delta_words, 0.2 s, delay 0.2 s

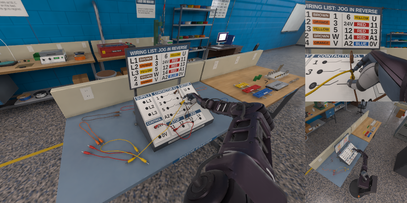R 213 429 620, -77 57 30, -2 -49 87, 15, tips 13 20 104, 13 59 105, 6 36 62, -8 34 56, -18 33 49. Base. Head -43 35. Camera 609, 0 58 82, 100 0 0

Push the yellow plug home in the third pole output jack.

R right 3 down 2 near 5 tipaway 7 ccw 7 tipright 15 close 1t500500500i499500500m499500500r500500500l500500500 E501500
